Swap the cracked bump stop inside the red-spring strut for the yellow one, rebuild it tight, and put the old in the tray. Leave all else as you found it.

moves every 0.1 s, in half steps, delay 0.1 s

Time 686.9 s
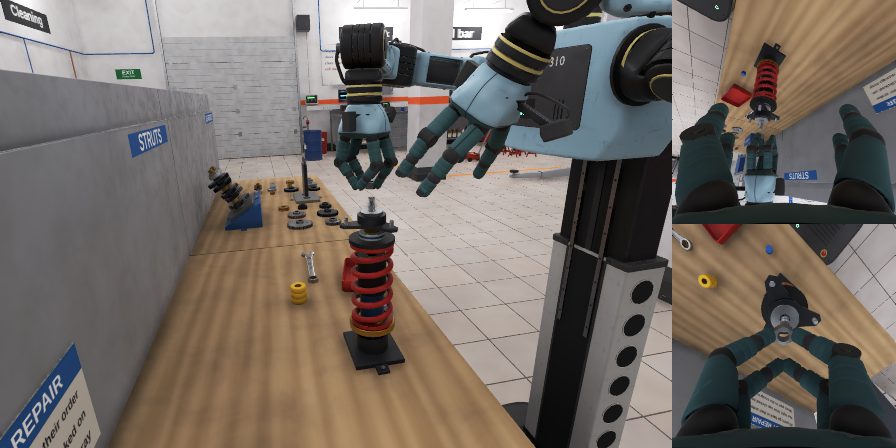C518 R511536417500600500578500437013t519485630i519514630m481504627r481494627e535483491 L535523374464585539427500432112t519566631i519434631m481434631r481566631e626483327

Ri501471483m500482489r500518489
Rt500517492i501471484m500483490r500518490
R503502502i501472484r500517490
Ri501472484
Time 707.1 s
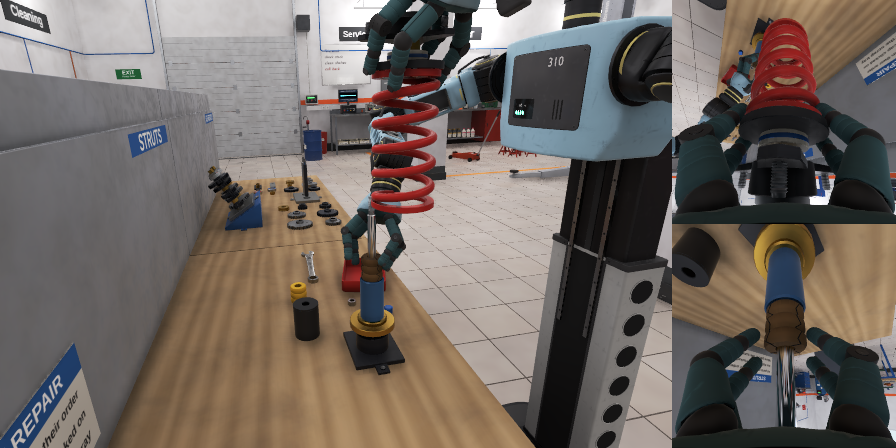C518 R513573418472579445589500455042t518470631i519528631m481531631r481470631e537515523 L521493376465585540425501434066t520538630i519456631m481457631r481543631e609474331

Rt500511501i500501500m500489501r500511501
Rt500506500m500488500r500511500
Rt500506498i500490497m500492498r500508498
R506498502t500519492i500465486m500476488r500524488
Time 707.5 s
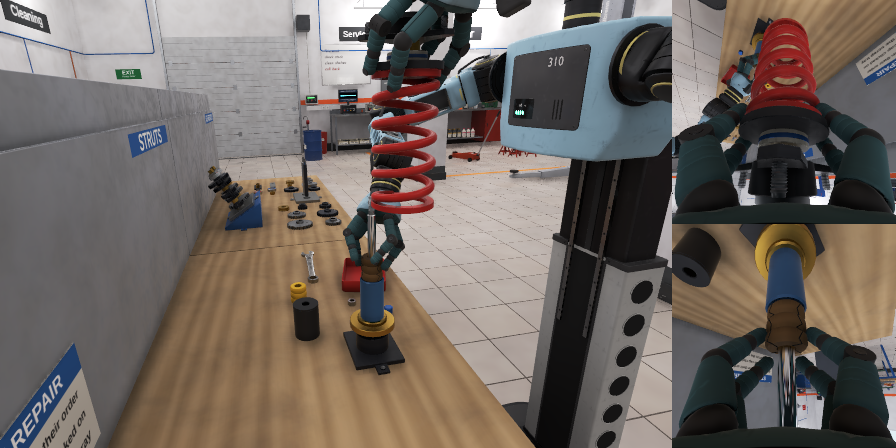C518 R513573418472579446589500455038t518476632i519530632m481519631r481481631e537515524 L521493376465585540425501434066t520538630i519456631m481457631r481543631e609474331

Rt500532484i500448470m500461473r500539473
Rt500537479i500444461m500460467r500540467
Rt500537478i500446461m500470475r500530475
Rt500539477i500445459m500469474r500531474
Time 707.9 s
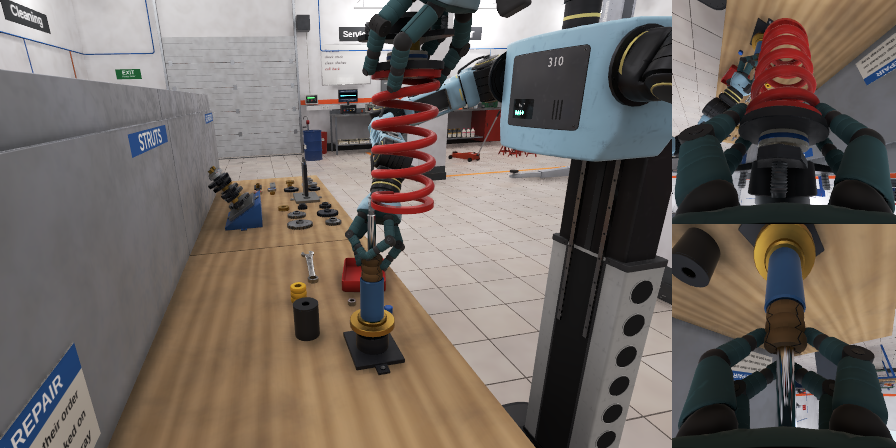C518 R513573418472579446589500455033t518477631i519526631m481505624r481495624e537515523 L521493375465585540425501434066t520538630i519456631m481457631r481543631e609474331

Rm500469475r500531475
Rt501538478i500445460
hold
hold
R505474503
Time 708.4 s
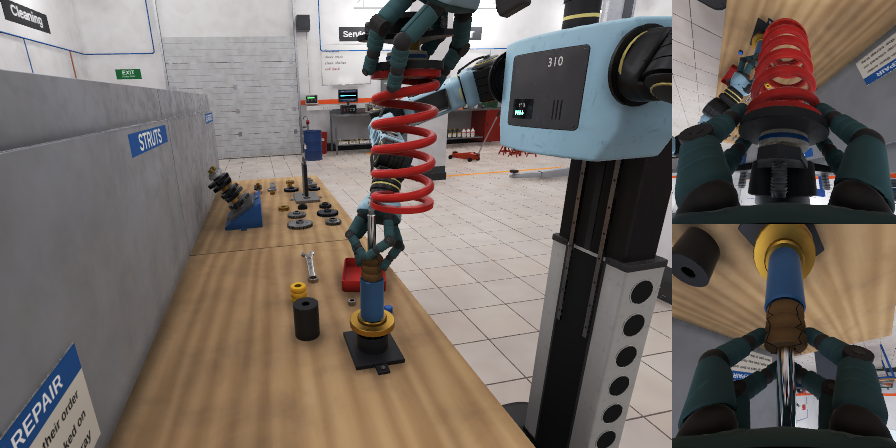C518 R513573418472579445589500455033t519477630i519526631m481505625r481495625e537515523 L521493376465585540425501434066t520538630i519456631m481457631r481543631e609474331

R505448503
R505416503
R505394506
R507376507
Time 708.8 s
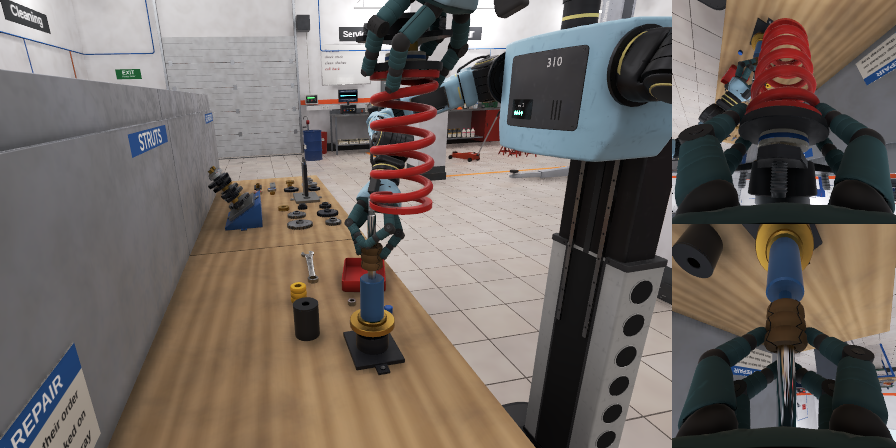C518 R513565418472579445589500455033t520477630i519527631m481505625r481495625e537513524 L521493376465585540425501434066t520538630i519456631m481457631r481543631e609474331

R507374507
R507376505
R507382507
R507390512
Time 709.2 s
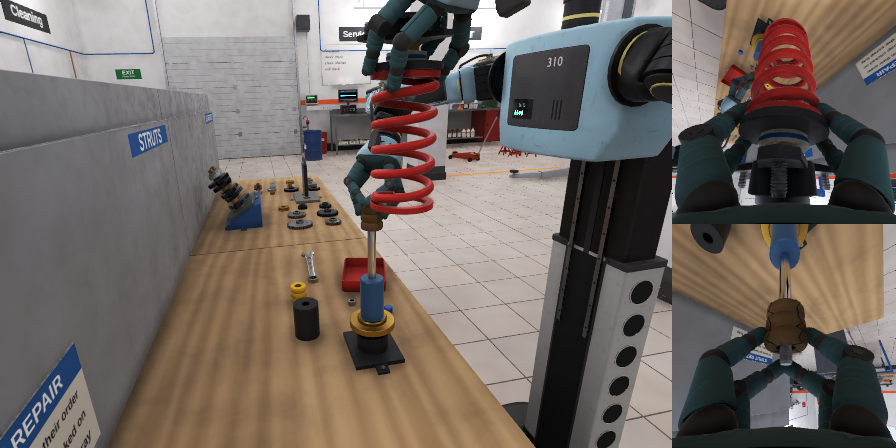C518 R513545418472579445589500455033t520477630i519527631m481505625r481495625e535504525 L521493375465585540425501434066t520538630i519456631m481457631r481543631e609474331

R508404520
R506438548501502498500e506472533
R503474577e518486566
R498510603500504500500e531504589 Le496496502
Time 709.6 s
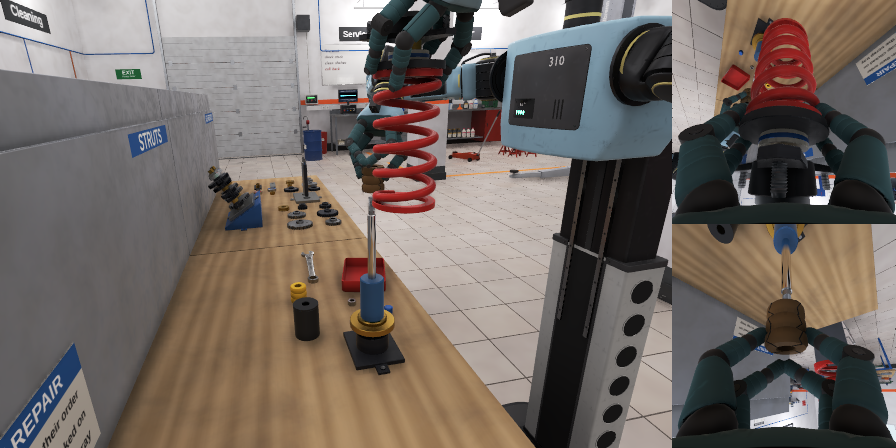C518 R514529422472579445589500454033t519477630i519527631m481505625r481495625e534497528 L522493375465585540425501434066t520538630i519456631m481457631r481543631e609474331

R500538614500504500500e545518601
R501560615500506500500e553520597
R505576610e560526592
R505584605500506500500e564524583
